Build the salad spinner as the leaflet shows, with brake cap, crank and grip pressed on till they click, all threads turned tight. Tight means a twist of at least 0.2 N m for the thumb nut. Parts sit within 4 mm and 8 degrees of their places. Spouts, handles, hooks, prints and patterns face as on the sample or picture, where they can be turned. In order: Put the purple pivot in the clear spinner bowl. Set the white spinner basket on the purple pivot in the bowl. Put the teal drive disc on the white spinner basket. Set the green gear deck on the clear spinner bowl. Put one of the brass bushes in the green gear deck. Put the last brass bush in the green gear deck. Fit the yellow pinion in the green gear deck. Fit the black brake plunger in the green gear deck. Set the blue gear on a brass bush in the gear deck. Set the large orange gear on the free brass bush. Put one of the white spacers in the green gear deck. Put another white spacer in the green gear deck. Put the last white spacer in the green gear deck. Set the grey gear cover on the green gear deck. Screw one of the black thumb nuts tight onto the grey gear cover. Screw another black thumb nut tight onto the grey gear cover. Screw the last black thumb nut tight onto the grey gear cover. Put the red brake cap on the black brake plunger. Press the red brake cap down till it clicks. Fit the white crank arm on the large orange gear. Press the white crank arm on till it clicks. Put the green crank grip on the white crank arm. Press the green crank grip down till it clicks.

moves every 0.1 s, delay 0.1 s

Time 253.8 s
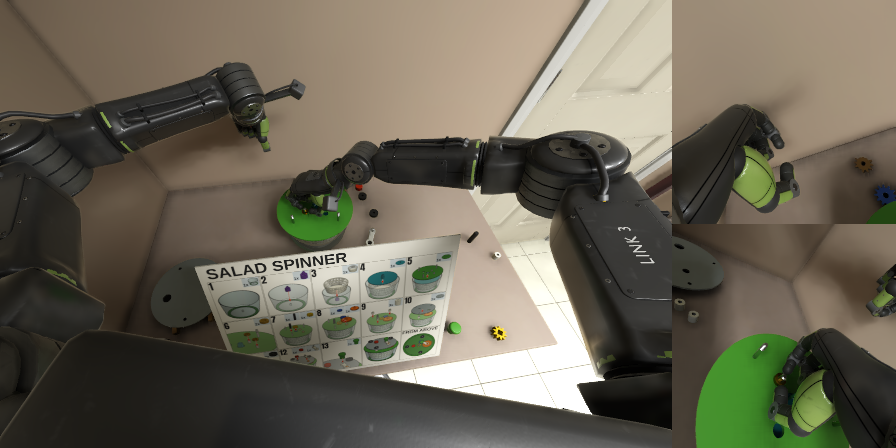C556 R482627345488599498409490539008t518530606i518562608m507544564r490542557l478542551e573556304 L454605380500600500534500406009t517470606i518435608m506456574r490460566l478461560e402555308 E509556

R501490499t499500500m500500506r500499504l501498505
R501483498m500500505r500500503l501499504e500489501
R501476498r500500502l500499504
R501470499r500500502l500500502
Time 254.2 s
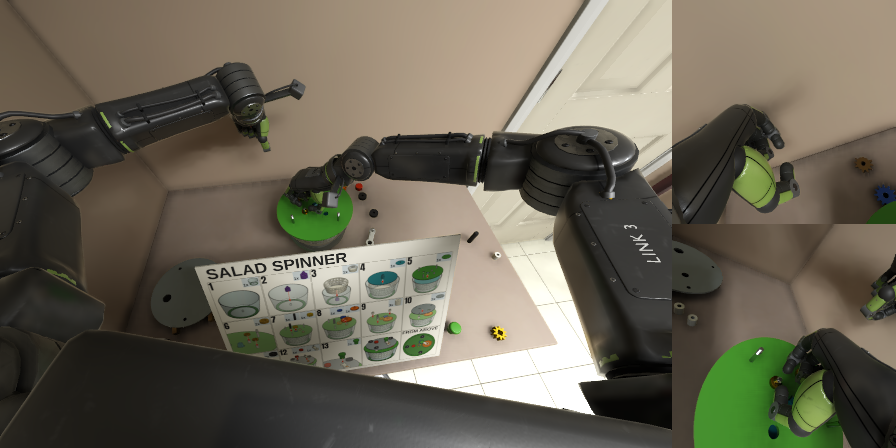C556 R482623344488599498409490539008t517531606i518563608m507544573r490540563l479539557e573553304 L454605380500600500534500406009t517470606i518435608m506456574r490460566l478461560e402555308 E509556

R501468499r500500502
R501474498r500500502
R501481499
R501490499
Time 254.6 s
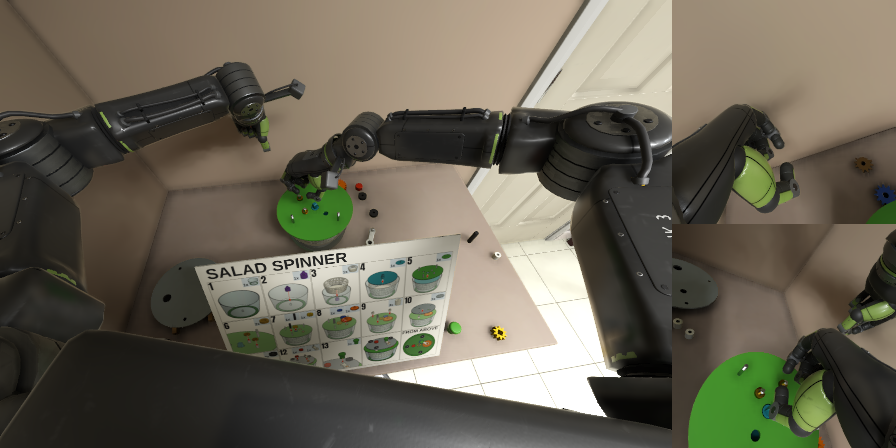C556 R482611345488599498409489539008t517531606i518563608m507544574r490540565l478539559e575547303 L454605380500600500534500406009t517470606i518435608m506456574r490460566l478461560e402555308 E509556

hold
hold
Ri499501500
Rt500497505i498505506
Rt501486514i497517515
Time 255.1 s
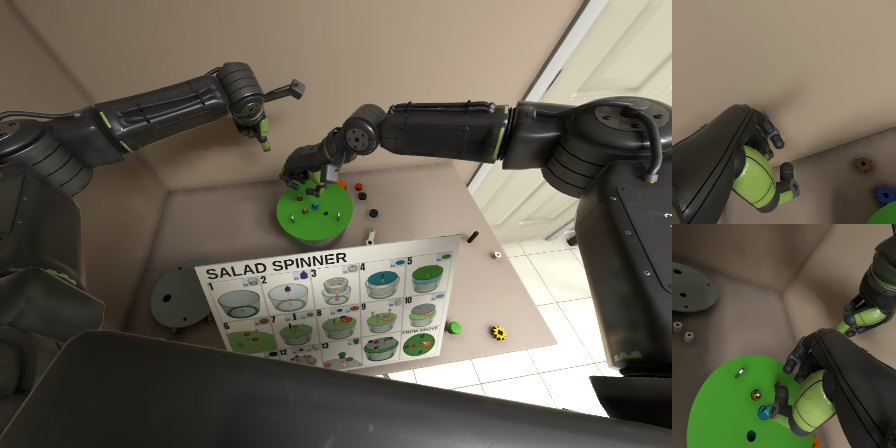C556 R482609345488599498409489539008t517530606i518563609m507544574r490540566l479539559e575546303 L454605380500600500534500406009t517470606i518435608m506456574r490460566l478461560e402555308 E509556

Rt502471517i497532515
Rt499467511i499534507
Rt499474503i501522500
Rt497486499i501509498
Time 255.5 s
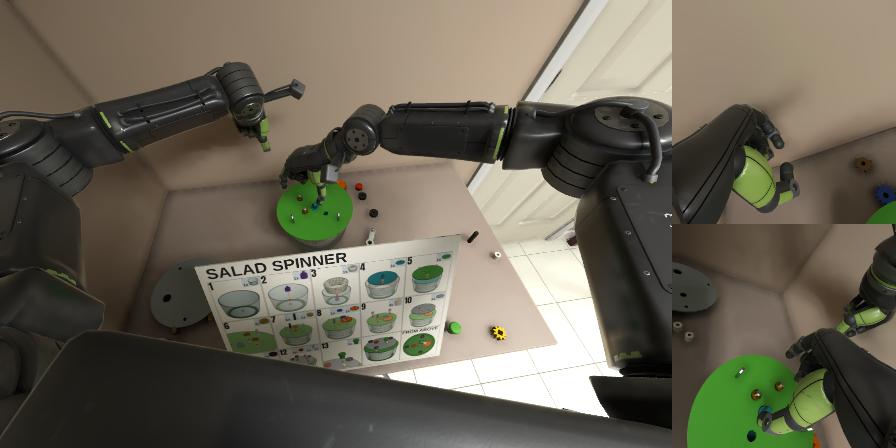C556 R482609345488599498409489539060t518498625i514601625m507544574r490540566l479539559e575546303 L454605380500600500534500406009t517470606i518435608m506456574r490460566l478461560e402555308 E509556

Rt498493499
Ri500501500
hold
R501497498t500510502i500485502
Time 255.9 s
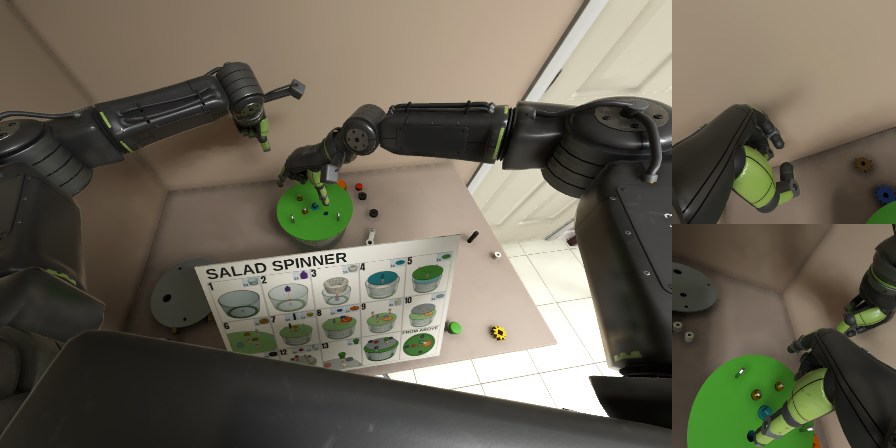C556 R482609345488599498409489539073t515487623i515606623m507544574r490540566l479539559e575546303 L454605380500600500534500406009t517470606i518435608m506456574r490460566l478461560e402555308 E509556

R501493498t500515502i500488502
R501487499t500514501i500487500e499493500
R501476499i500489500e500487499
R503467499i500489500e502484498
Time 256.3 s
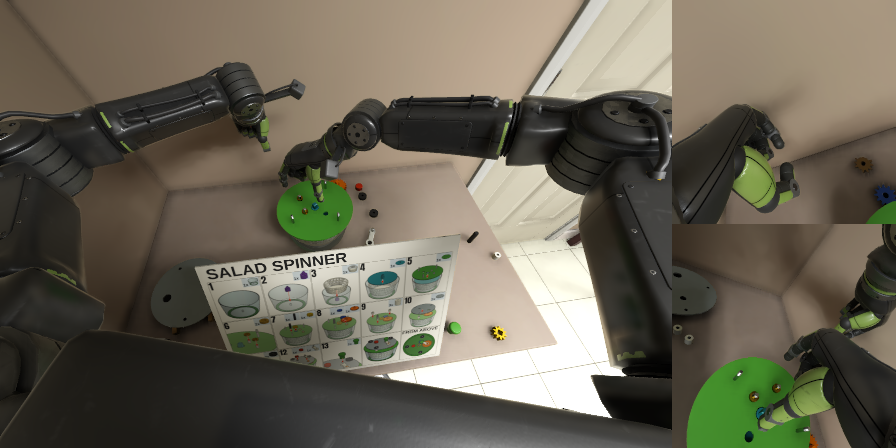C556 R482605345488599498409489539049t516503627i515590625m507544574r490540566l479539559e575544303 L454605380500600500534500406009t517470606i518435608m506456574r490460566l478461560e402555308 E509556

R509464497t499503498i500488500e510485495
R519467495500499499500t500509500i500495500e517484492
R533477491t500511500i500495500
R543488489500498499500t500511500i500497500
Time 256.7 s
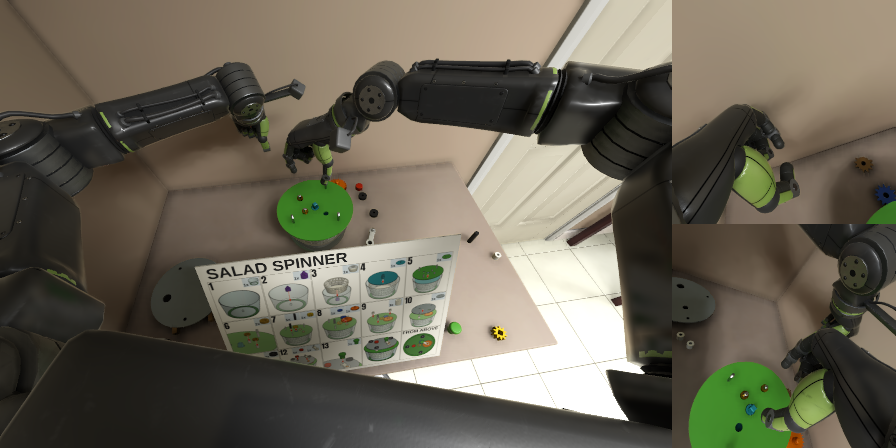C556 R487591343489599499408490538036t515510625i515578626m507544574r490540566l479539559e580536301 L454605380500600500534500406009t517470606i518435608m506456574r490460566l478461560e402555308 E509556

R549498488500498499500t500506500i501490499
R550503488500498499500t500499500i500499500e539507480
R550505488500498499500t501508499i501492499e537507478
R549507488500498499500t500502500i499504500e536510476
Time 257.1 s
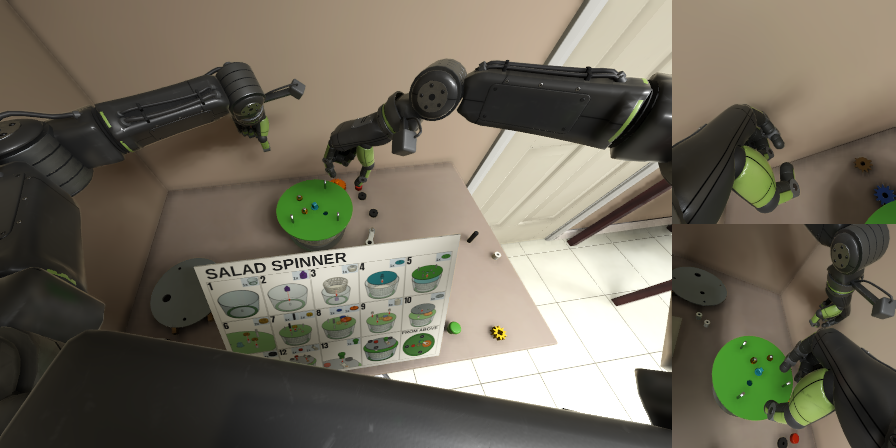C556 R508590339490599499407491536027t515516625i516572625m507544574r490540566l479539559e596537293 L454605380500600500534500406009t517470606i518435608m506456574r490460566l478461560e402555308 E509556

R549510487500498498500e532512476
R549512488500498498500e530512474
R548515488500498499500e528514473
R547517488500498499500e525514473
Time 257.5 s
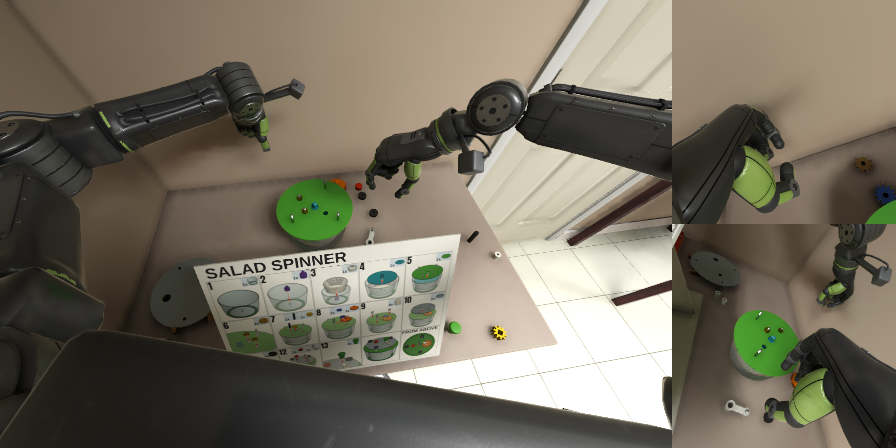C556 R529595334492600499406493533025t515519625i515575625m507544574r490540566l479539559e611541282 L454605380500600500534500406009t517470606i518435608m506456574r490460566l478461560e402555308 E509556

R546519488500498498500
R545521488500498498500
R544521486500498499500
R543522482500498499500
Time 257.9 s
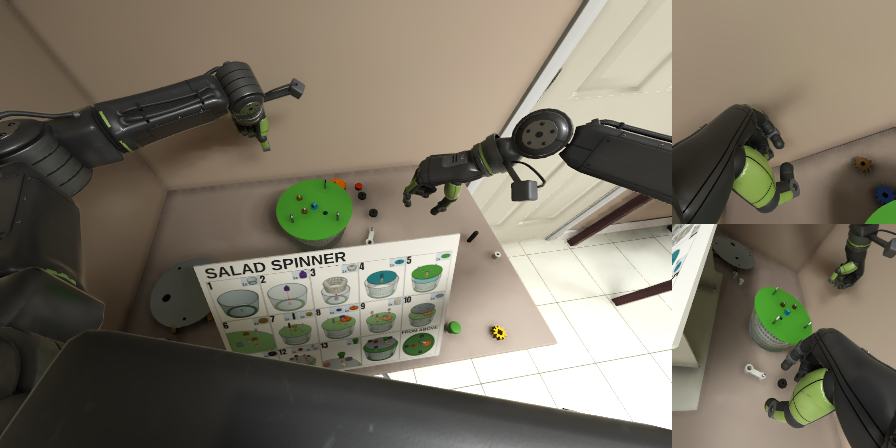C556 R549604329493600499405494530025t515519625i515575625m507544574r490540566l479539559e622547269 L454605381500600500534500406009t517470606i518435608m506456574r490460566l478461560e402555308 E509556

R540522478500498498500e515508470
R536522473500498498500e513504470
R532521468500498499500
R529521464500498499500
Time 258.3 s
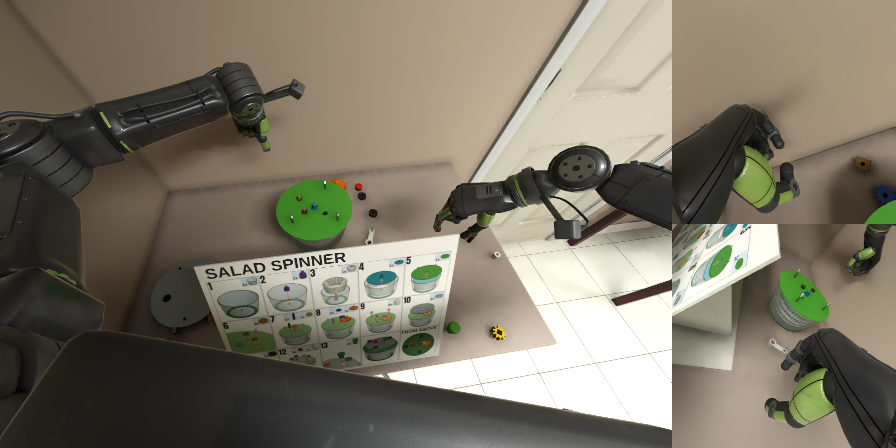C556 R566614319495600499404496528025t515519625i515575625m507544574r490540566l479539559e629551255 L454605381500600500534500406009t517470606i518435608m506456574r490460566l478461560e401555308 E509556

R526519461500498499500
R525518459500498498500
R524517458500498498500
R524518458500497499500
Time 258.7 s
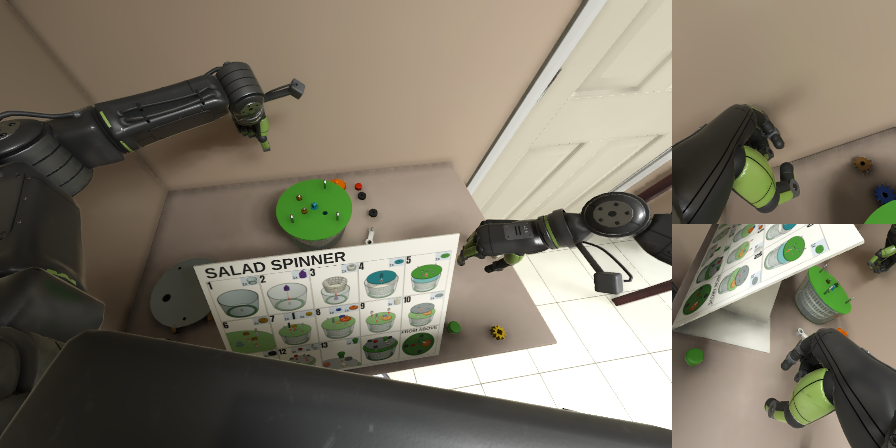C556 R577623302497600500403497525025t515519625i515575625m507544574r490540566l479539559e633553238 L454605381500600500534500406009t517470606i518435608m506456574r490460566l478461560e401555309 E509556

R523520459500497499500
R522522461500498499500
R520524464500498499500
R518523468
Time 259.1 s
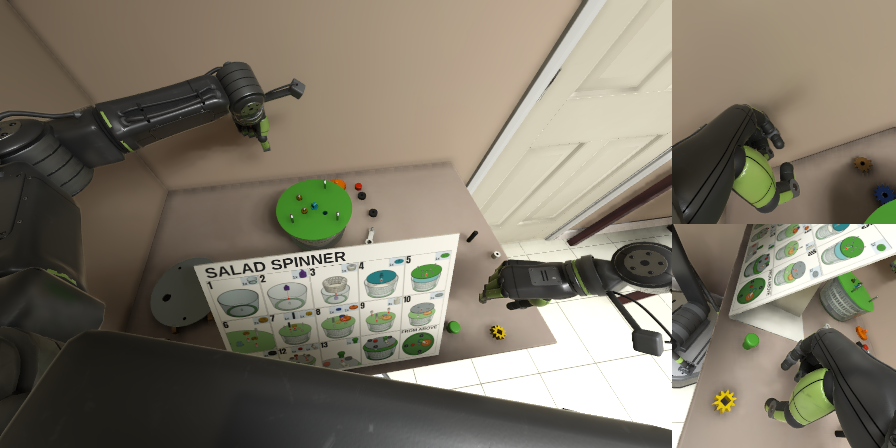C556 R587632285498600500402498521025t515519625i515575625m507544574r490540566l479539559e634552221 L454605381500600500534500406009t517470606i518435608m506456574r490460566l478461560e402555309 E509556

R513518477500499499500
R507511486
R503505494
hold
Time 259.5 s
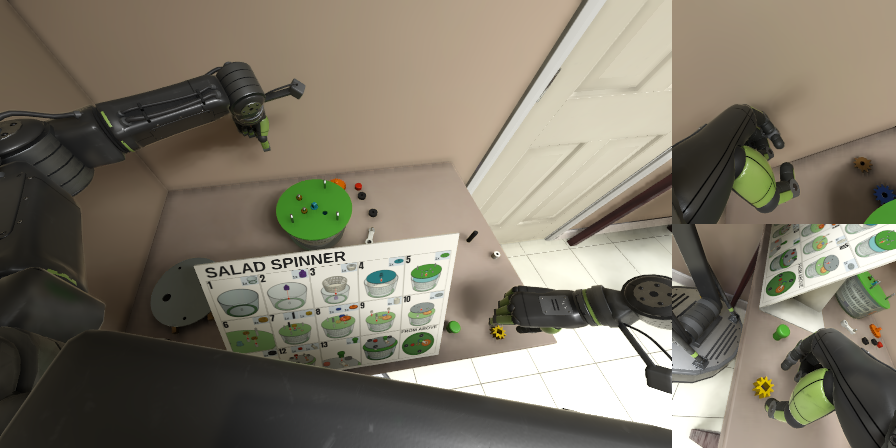C556 R592640276499600500402499520025t515519625i515575625m507544574r490540566l479539559e633551215 L454605381500600500534500406009t517470606i518435608m506456574r490460566l478461560e402555309 E509556

hold
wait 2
R498499499
R497499500
hold
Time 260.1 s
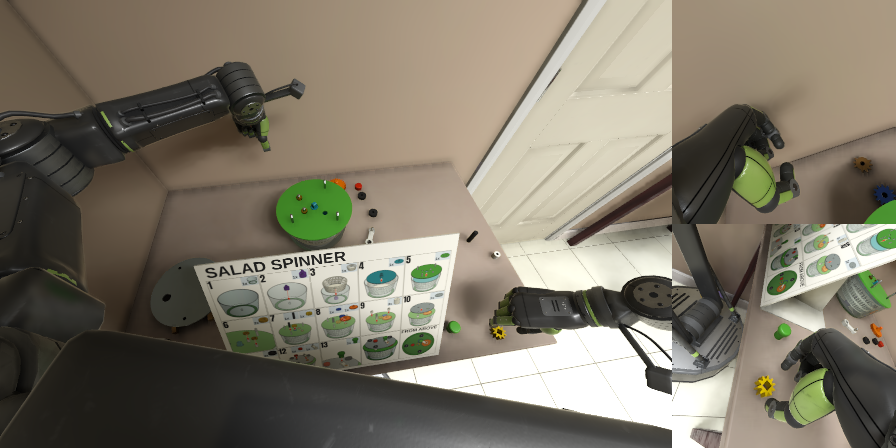C556 R592640276499600500402499520025t515519625i515575625m507544574r490540566l479539559e633551215 L454605381500600500534500406009t517470606i518435608m506456574r490460566l478461560e402555309 E509556

hold
hold
R499504498500500499500
R499510497
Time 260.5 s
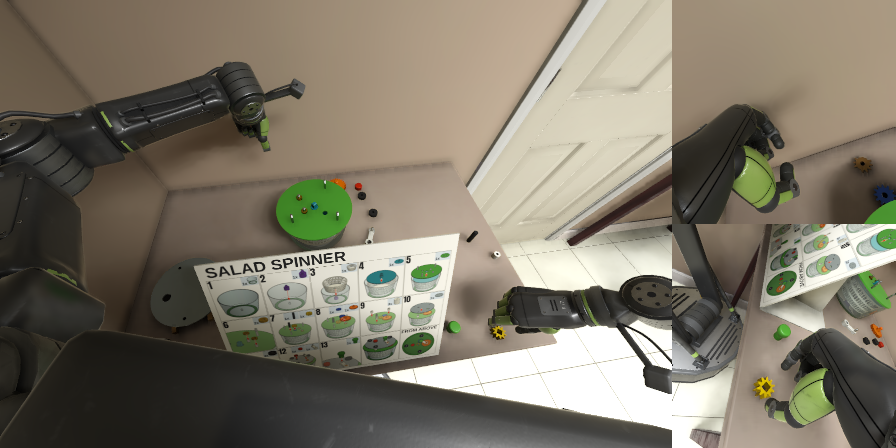C556 R592640277499600500402499520025t515519625i515575625m507544574r490540566l479539559e633551215 L454605381500600500534500406009t517470606i518435608m506456574r490460566l478461560e402555309 E509556

R498516497
R498518498
R499514499
R500507499
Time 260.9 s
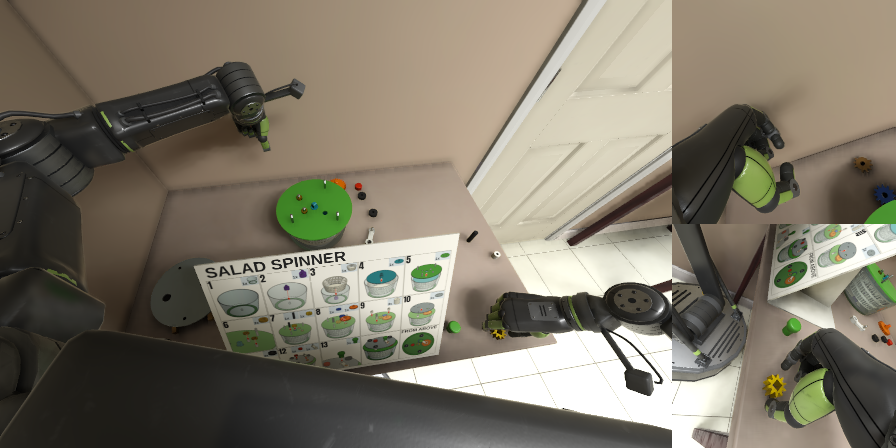C556 R592647276500600500402500520025t515519625i515575625m507544574r490540566l479539559e634553219 L454605381500600500534500406009t517470606i518435608m506456574r490460566l478461560e402555309 E509556

R499502499
hold
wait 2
R499499499t500506500i500496500
R499498499
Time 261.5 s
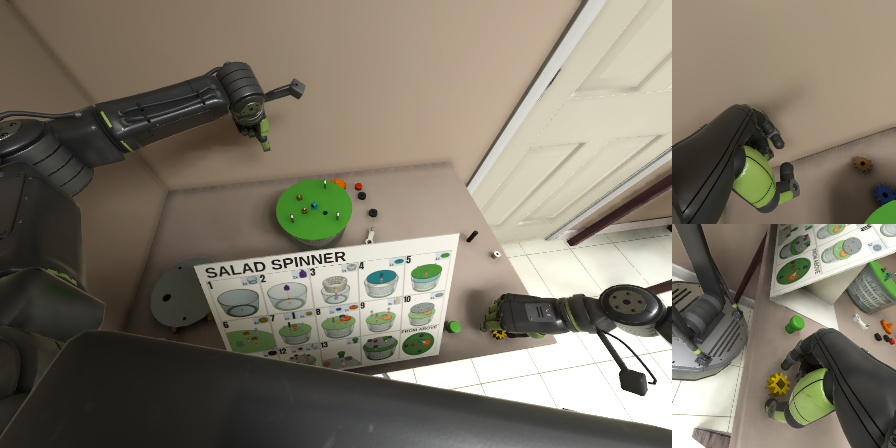C556 R592648276500600500402500520026t515519625i515575625m507544574r490540566l479539559e634553220 L454605381500600500534500406009t517470606i518435608m506456574r490460566l478461560e402555309 E509556

Rt500506500i500496500
Rt500505500i500496500
Rt500505500i500496500
Rt500505500i500496500
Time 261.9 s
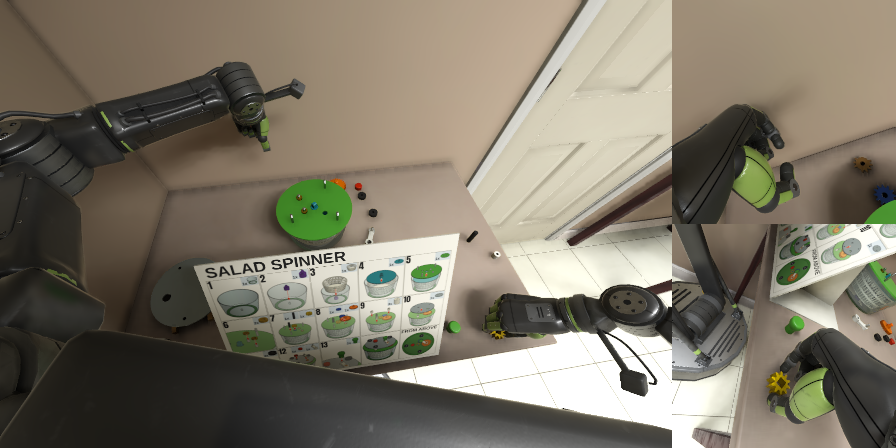C556 R591648276500600500402500520015t515526625i515570625m507544574r490540566l479539559e634553219 L454605381500600500534500406009t517470606i518435608m506456574r490460566l478461560e402555309 E509556

Rt500505500i500496500
Rt500501500i500499500
Rt500506498i501493499m500500499r500500499l500500499
R500498499t501512496i502488497m500500497r500500497l501500497
R500495499t501515495i502485495
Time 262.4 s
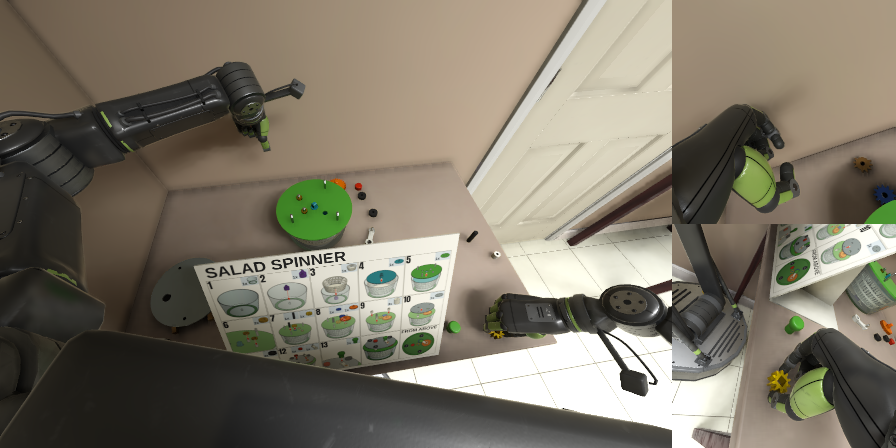C556 R591648276500600500402500520012t515529625i515568626m507544574r490540566l478539559e634553219 L454605381500600500534500406009t517470606i518435608m506456574r490460566l478461560e402555309 E509556

R499490500m500500497r500500497l501501497
R497480503t501515496i502485496m500500497r500500497
R494472509500501500500m500500497l500500498
R488468518500502500500m500500497r500500497l500500498
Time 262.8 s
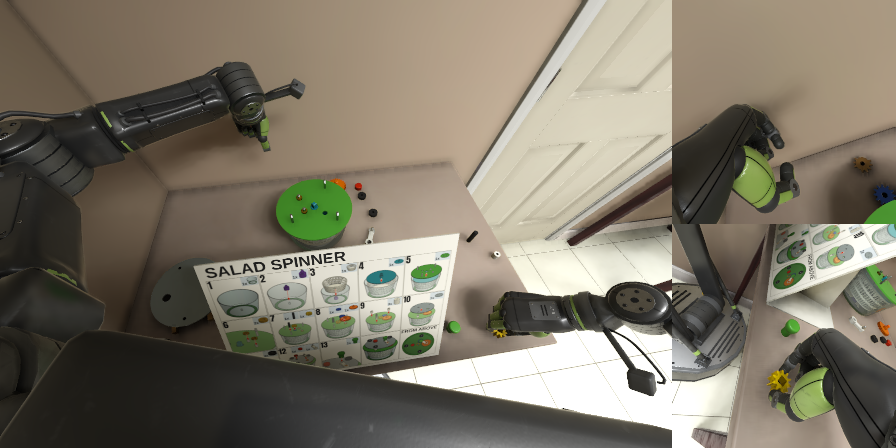C556 R591644276500600500402500520009t515531624i515566625m507544570r490540561l479540555e633552217 L454605381500600500534500406009t517470606i518435608m506456574r490460566l478461560e402555309 E509556

R483468527500503500500
R479471534500503500500m500500497r500501497l500501498
R477475538500503500500
R475478539500504500500m500500497l500501498e501502538
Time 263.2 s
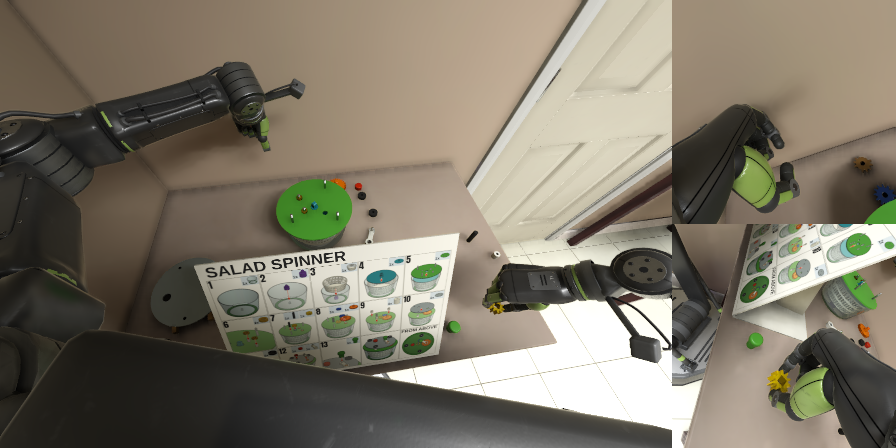C556 R585631287500600500403500524009t515531624i515566625m507544566r490540558l479540553e634553222 L454605381500600500534500406009t517470606i518435608m506456574r490460566l478461560e402555309 E509556

R476480540500504500500m500501498r500501499e498499542
R476481540501503500500
R474483539500503500500
R472483539500504500500m500500499r499501499
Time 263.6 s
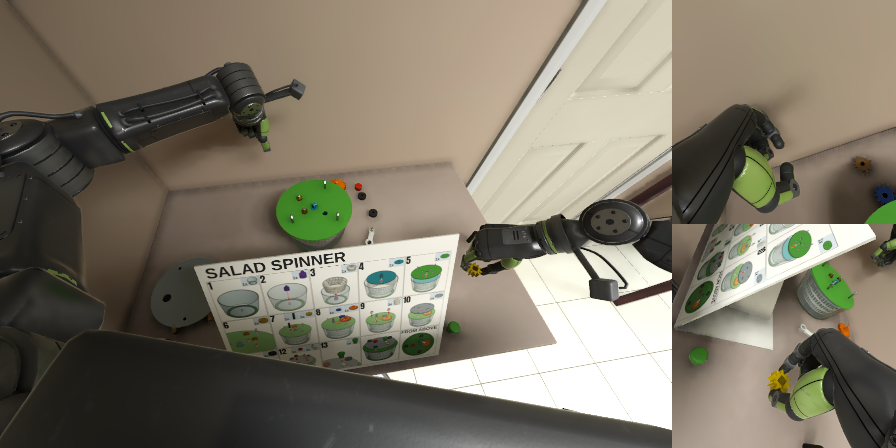C556 R575623305500600500404500529010t515531624i515566625m507545563r490541557l478541551e633553239 L454605381500600500534500406009t517470606i518435608m506456574r490460566l478461560e402555309 E509556

R470484538501504500500
R467485534501503500500e486495541
R463485529501503500500e483493541
R459485524501504500500e482491538
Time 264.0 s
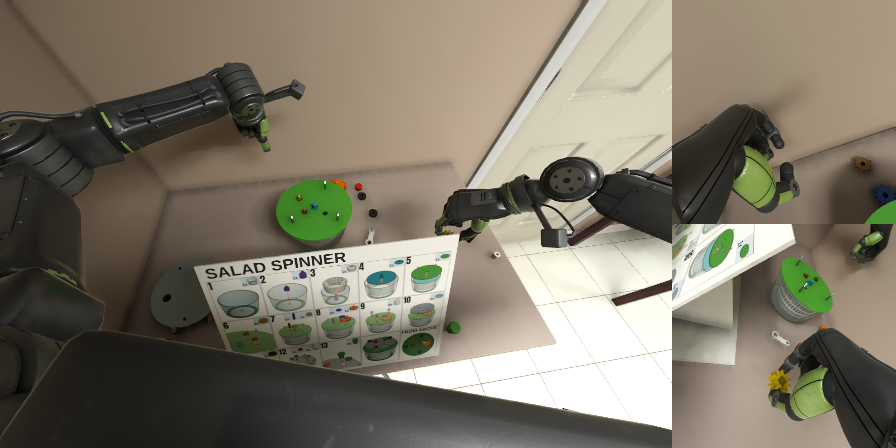C556 R562616321500600499406500533010t515531624i515566625m507545562r490542556l478541551e628552257 L454605381500600500534500406009t517470606i518435608m506456574r490460566l478461560e402555309 E509556

R456486519500504500500
R453486515500503500500
R453487514501503500500
R453488513501503500500
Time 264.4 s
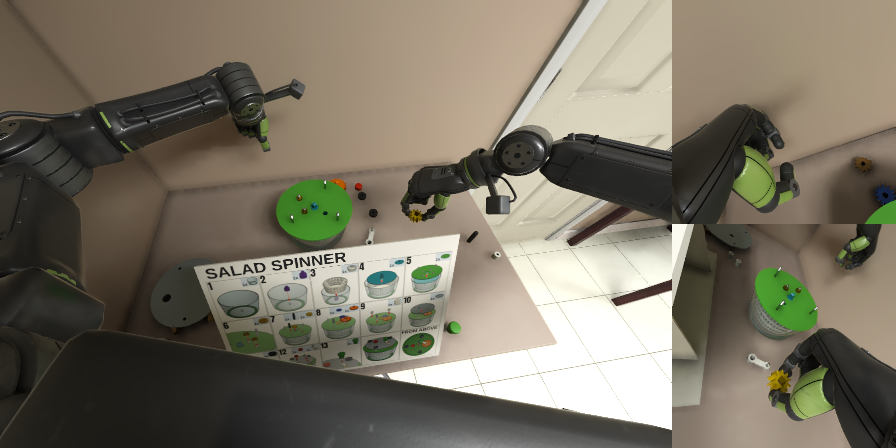C556 R544610331500600499408501538010t515531624i515566625m507545562r490542556l478541551e619549273 L454605381500600500534500406009t517470606i518435608m506456574r490460566l478461560e402555308 E509556

R452489512501504500500e470489532
R451491512500504500500e467488531
R452493512500504501500e463492530
R452497512500503501500e462495527
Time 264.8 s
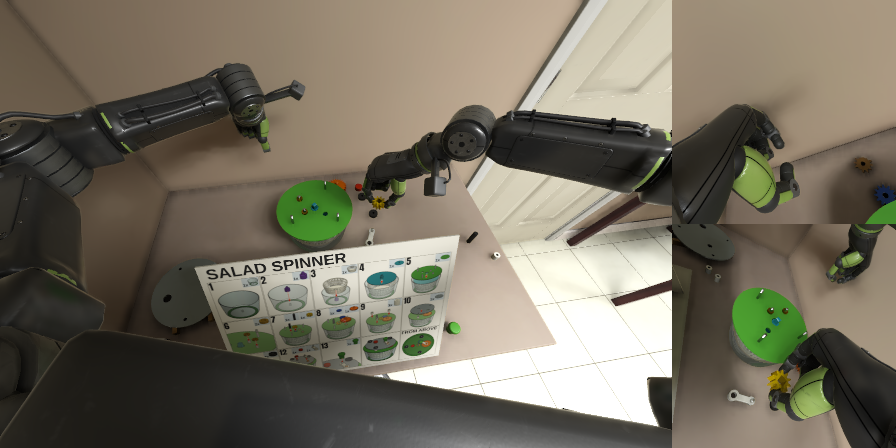C556 R523607337501600499410501543010t515531624i515566625m507545562r490542556l478541551e606545287 L454606381500600500534500406009t517470606i518436608m506456574r490460566l478461560e402556308 E509556

R452499512501503500500
R452503512501504500500
R453506512501504500500
R460512510501503501500
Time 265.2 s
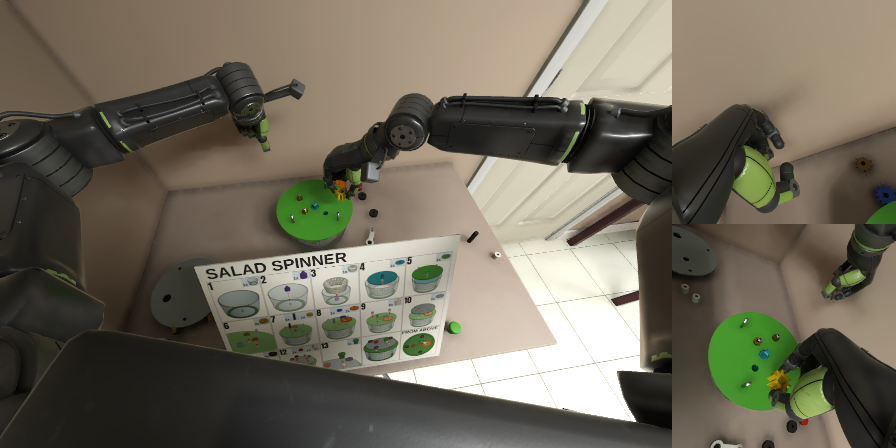C556 R502606343501600499412501548010t515531624i515566625m507545562r490542556l478541551e589543298 L454605380500600500534500406009t517470606i518435608m506456574r490460566l478461560e402555308 E509556

R468517508501502501500e466510512
R481517504
R491513501
R499507499500501500500
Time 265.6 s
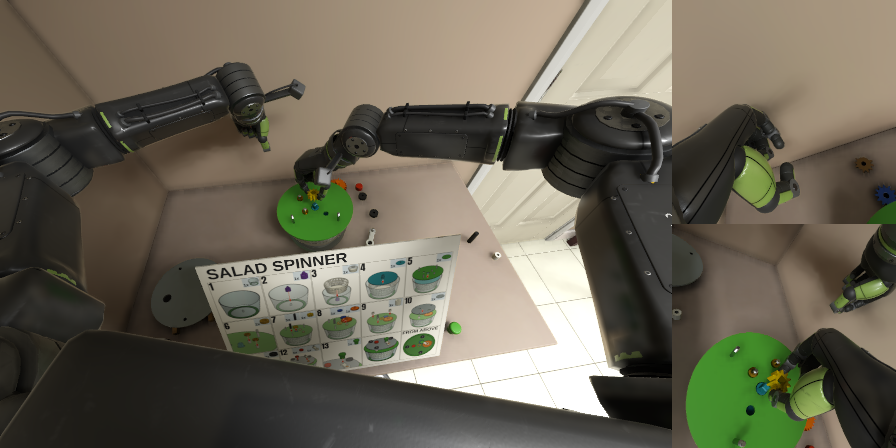C556 R488613347500600500414501550010t515531624i515566625m507545562r490542556l478541551e575546303 L454605380500600500534500406009t517470606i518435608m506456574r490460566l478461560e402555308 E509556

R501501499
hold
hold
hold
hold
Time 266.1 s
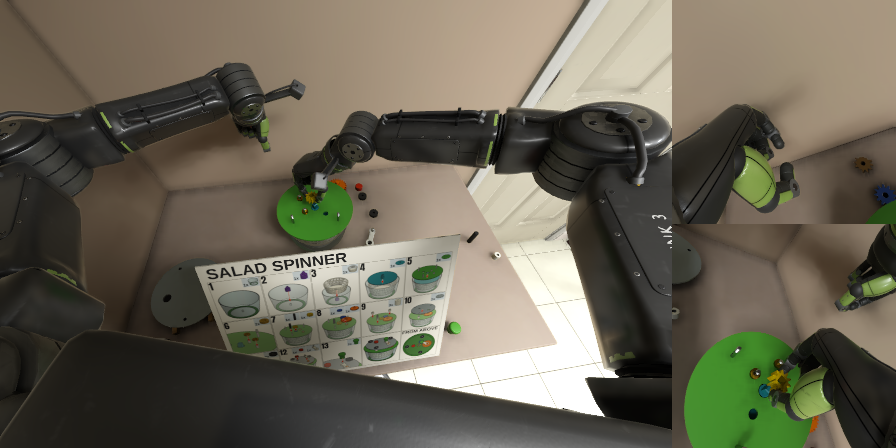C556 R487615347501600500414501551010t515531624i515566625m507545562r490542556l478541551e574547304 L454605380500600500534500406009t517470606i518435608m506456574r490460566l478461560e402555308 E509556

R502499498
R503499498
hold
hold
hold
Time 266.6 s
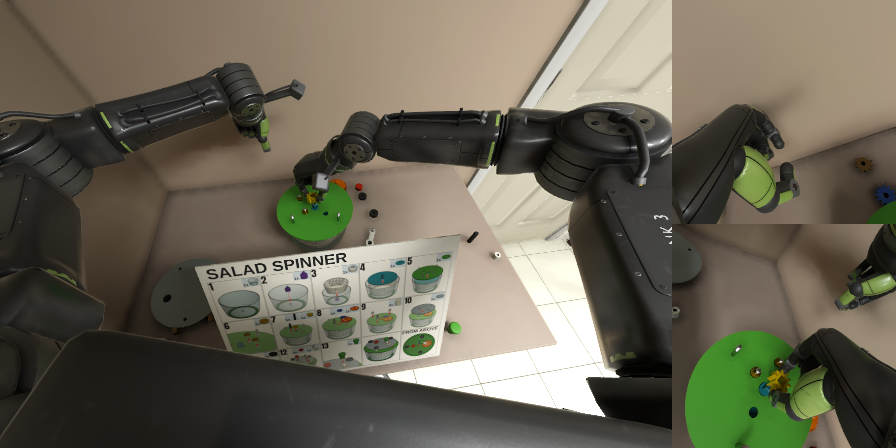C556 R487615347500600500414501551010t515531624i515566625m507545562r490542556l478541551e574547304 L454605380500600500534500406009t517470606i518435608m506456574r490460566l478461560e402555308 E509556

R501502498
R502505497500499500500
R503506497
R503506498500499500500
R502505498
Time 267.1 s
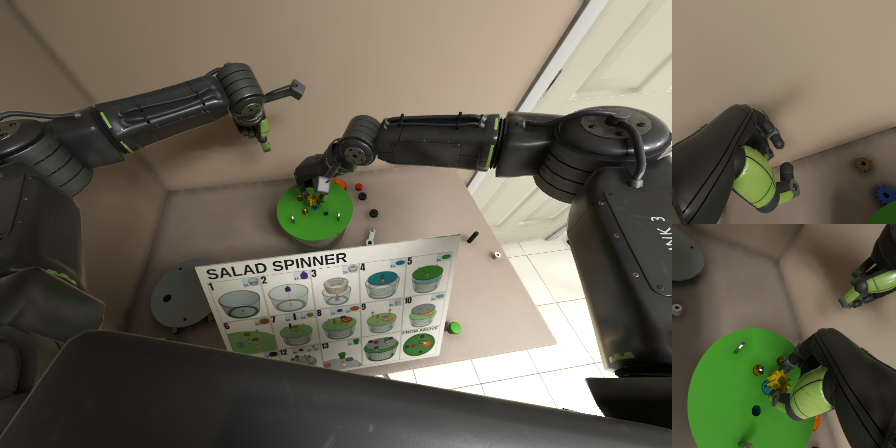C556 R488617347501600499414501550010t515531624i515566625m507545562r490542556l478541551e575549304 L454605380500600500534500406009t517470606i518435608m506456574r490460566l478461560e402555308 E509556

R501505498
R501506499
R500507499t502514496r500501500
R501506498
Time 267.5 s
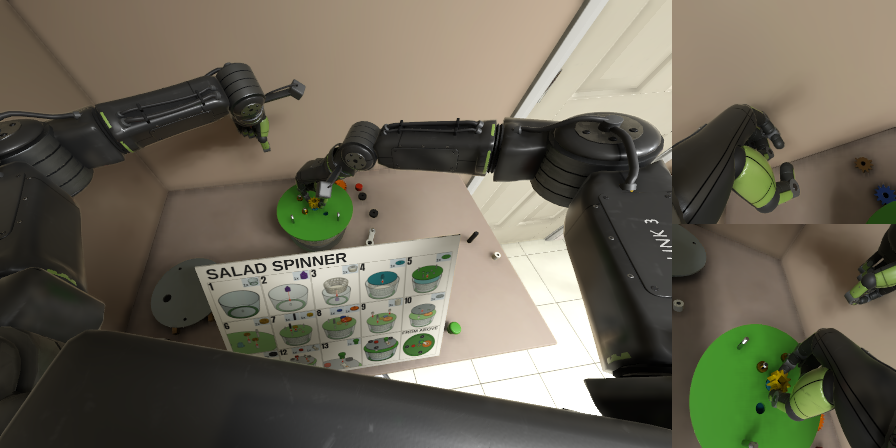C556 R488620347501600499413501550010t515531624i515566625m507545562r490542556l478541551e574551304 L454605380500600500534500406009t517470606i518435608m506456574r490460566l478461560e402555308 E509556

R501504498
hold
hold
R501499499
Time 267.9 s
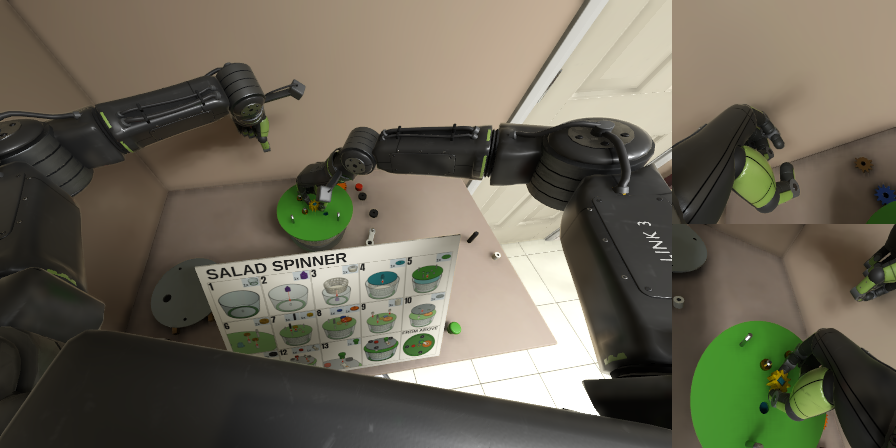C556 R488622347501600499413501550010t516531624i515566625m507545562r490543556l478541551e574552304 L454605380500600500534500406009t517470606i518435608m506456574r490460566l478461560e402555308 E509556

hold
Rt501511497i501488497
Rt500504499i500496499
Rt500499500i500501500
Rt500497500i501503500
Rt500495500i501505500
